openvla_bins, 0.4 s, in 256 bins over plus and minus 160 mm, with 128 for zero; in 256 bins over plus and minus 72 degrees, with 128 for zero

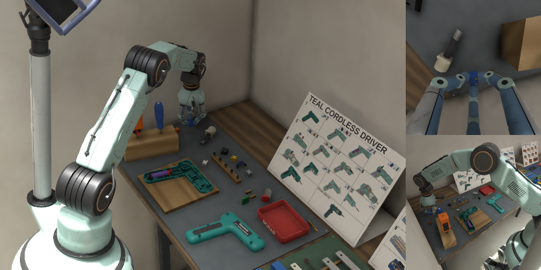R -43 -55 2090, -3 76 65, -93 -25 25, 19, tips 0 -16 147, 15 9 148, -16 9 148. Base. Camera 1263, 0 -80 -59

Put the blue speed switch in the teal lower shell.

138 165 71 127 174 162 7 128 128 128 128 128 128 128 128 128 128 128 128
